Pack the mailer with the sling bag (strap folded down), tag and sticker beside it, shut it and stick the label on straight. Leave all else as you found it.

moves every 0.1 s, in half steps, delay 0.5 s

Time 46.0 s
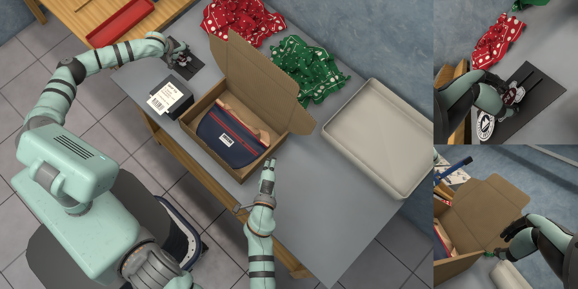C571 R532795334519571568519429568022t512522604i517557606m504557605e515775215 L456837457496600495432493427036t514481604i517433605m504433605e376780411

L500502500
L500500500i500502500
L500498500502500501500
L500496500505500498500t500497499i500505499m500503499
L497492501509500493500t500496499
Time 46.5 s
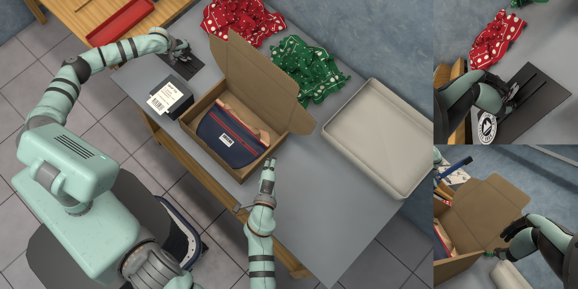C571 R532795334519571568519429568022t512522604i517557606m504557605e515775215 L457836458492599492432489427023t514474603i518439605m504439605e379779411

L496488499517500483500m500503500
L497486497524500477500t500497500i500503500m500502500
L497484497523500479500t500497500i500503500m500503500
L496484494518502481500t499501502i500502501m500503501
L496484494517502483500t499500501i500502501m500503501
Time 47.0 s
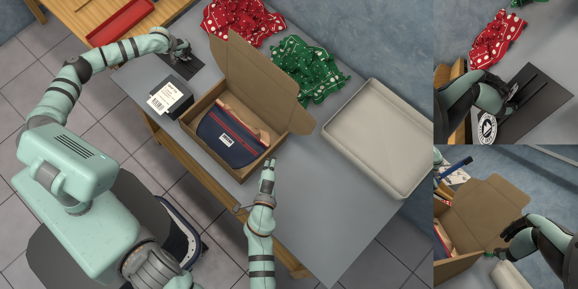C571 R532795334519571568519429568022t512522604i517557606m504557605e515775215 L458837458493599493432489427025t513477604i517440605m504439605e380779411

L495484496515500484500t499499501i500502501m500504501
L497488497508500490500t500496500i500504500m500505500
Lt500496500i500505500m500505500
Lt500496500i500506500m500506500
Lt500496500i500505500m500505500
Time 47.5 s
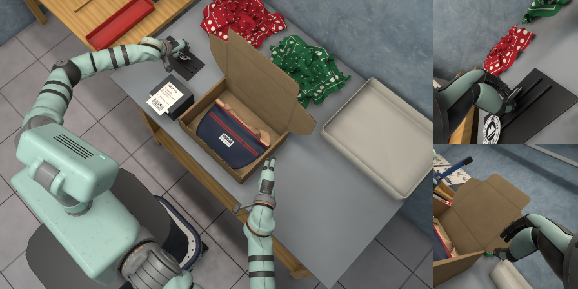C571 R531795334519571568519429568022t512522604i517557606m504557605e515775215 L458833459510599511432515428016t513473603i517446605m504444605e369782410

Lt500496500i500506500m500506500
Lt500496500i500506500m500506500
Lt500496500
L498492499t500497499i500503499m500501499
L498484499t501492497i500505497m500501498
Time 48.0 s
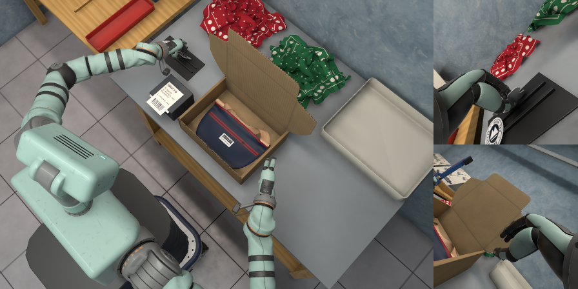C571 R532795334519571568519429568022t512522604i517557606m504557605e515775215 L458831458517597518433525430007t513470604i517451606m504450606e366784408

L498480499t501487494i500508496m500503497
L498480499t501487494
L499484497t501488495i499509496m500505498
L499490497
hold
